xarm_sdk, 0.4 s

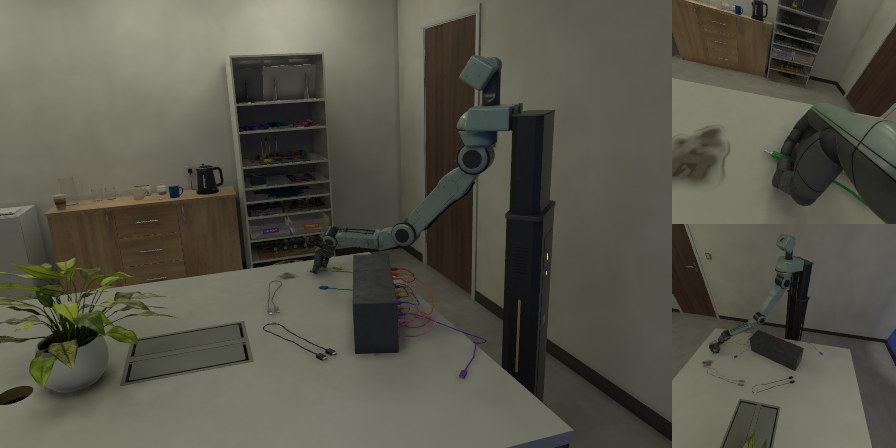R 835 -5 747, 31 19 -93, 50 -87 -1, 0, tips 22 42 128, 25 64 130, 8 52 80, -13 49 71. Base. Camera -473 1823 1574, 52 -81 -26, -85 -53 -5
arm.set_servo_cartesian([834.5, -4.9, 747.2, -179.5, -21.0, 29.9])
arm.set_gripper_position(0)
arm.move_thumb(22.4, 42.4, 128.0)
arm.move_index(24.9, 64.3, 130.4)
arm.move_middle(8.5, 52.4, 79.6)
arm.move_ring(-13.3, 49.2, 71.2)
base.move(0.0, 0.0, 0.0)

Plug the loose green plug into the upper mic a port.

arm.set_servo_cartesian([833.5, -5.2, 760.0, -179.4, -20.9, 29.9])
arm.move_thumb(23.4, 53.6, 123.0)
arm.move_index(27.0, 54.3, 124.4)
arm.move_middle(8.5, 53.7, 75.2)
arm.move_ring(-13.3, 50.2, 68.2)
